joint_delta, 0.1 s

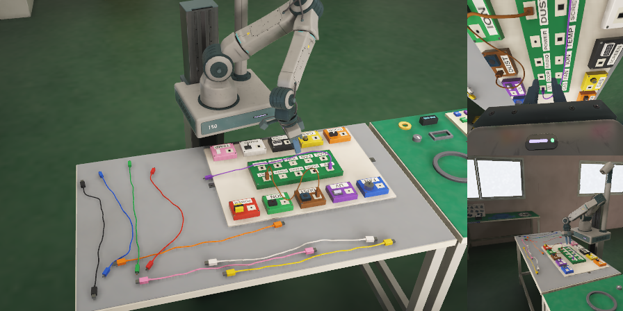R joints -73 53 -70 134 -93 -64 42, 409 166 142, 5 29 -96, -99 15 0, 25. Torso joints 594. Base. Camera 1669 -578 1241, -73 29 -62, 37 93 0

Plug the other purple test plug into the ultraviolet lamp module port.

R455518442513410530549500 T501 B500500500
